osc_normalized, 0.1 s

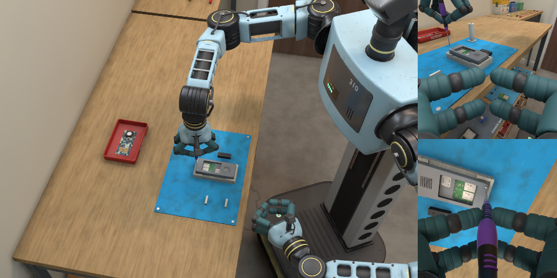R 500 -68 86, 0 -3 -100, 98 -20 1, 3, tips 18 -10 107, 19 9 107, -19 5 109, -19 -4 109. L 375 142 76, 11 -99 -12, -99 -11 0, 3, tips 19 10 109, 19 -10 109, -19 -10 109, -19 10 109. Base. Camera 707 680 1135, -19 -59 -79, -95 31 0

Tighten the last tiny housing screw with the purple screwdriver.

[0.025, 0.009, 0.000, 0.006, 0.000, 0.332, 1.00, 0.000, 0.000, 0.000, 0.000, 0.000, 0.000, 0.000, 0.000, 0.000, 0.000, 0.000, 0.000, 0.000, 0.000, 0.000, 0.000, 0.000, 0.000, 0.94, 0.000, 0.000, 0.000, 0.000, 0.000, 0.000, 0.000, 0.000, 0.000, 0.000, 0.000, 0.000, 0.000, 0.000, 0.000]
